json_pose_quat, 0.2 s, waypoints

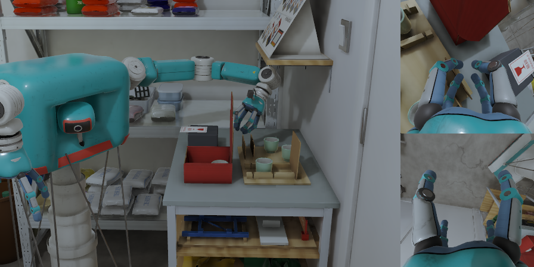R 408 -436 174, 0 0 -100, 0 100 0, 126, tips 0 -73 123, 72 0 123, 0 72 123, -72 0 123. L 407 465 109, -19 -61 -77, -54 -59 60, 26, tips 0 20 123, 19 0 123, 0 -20 123, -20 0 123. Base. Camera 1211 -906 608, -55 77 -31, 81 58 0
{"right": {"position": [0.408, -0.436, 0.174], "rotation": [0.001, 0.000, -1.000, 0.000], "gripper": 0.126, "thumb": [0.000, -0.073, 0.123], "index": [0.072, 0.000, 0.123], "middle": [0.000, 0.072, 0.123], "ring": [-0.072, 0.000, 0.123]}, "left": {"position": [0.407, 0.465, 0.109], "rotation": [0.339, 0.892, -0.300, 0.005], "gripper": 0.026, "thumb": [0.000, 0.020, 0.123], "index": [0.019, 0.000, 0.123], "middle": [0.000, -0.020, 0.123], "ring": [-0.020, 0.000, 0.123]}, "base": [0.000, 0.000, 0.000]}

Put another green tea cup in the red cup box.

{"right": {"position": [0.407, -0.436, 0.174]}, "left": {"position": [0.468, 0.447, 0.099], "rotation": [0.328, 0.911, -0.248, 0.033], "thumb": [0.000, 0.019, 0.123], "middle": [0.000, -0.019, 0.123], "ring": [-0.019, 0.000, 0.123]}}
